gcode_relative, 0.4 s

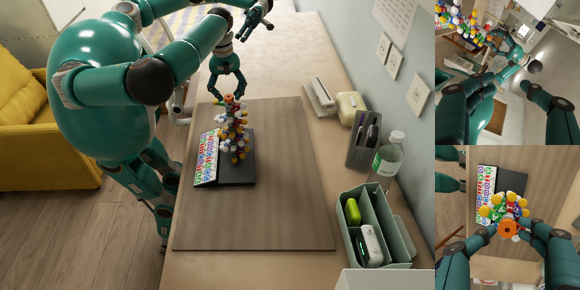R 420 -116 1051, 1 2 -100, 97 22 1, 34, tips 0 -26 146, 12 25 146, -12 25 146. L 478 132 1147, -35 -94 0, 46 -17 87, 40, tips 0 29 145, 12 -28 147, -12 -28 146. Base. Camera 498 -884 1588, -13 71 -69, 99 6 -13

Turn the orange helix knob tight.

T1 G91 G1 X0.9 Y-0.6 Z-0.5 A-1.1 B0.4 C48.4 S34.5
T2 G91 G1 X0.0 Y0.0 Z0.0 A0.0 B0.0 C0.0 S39.9
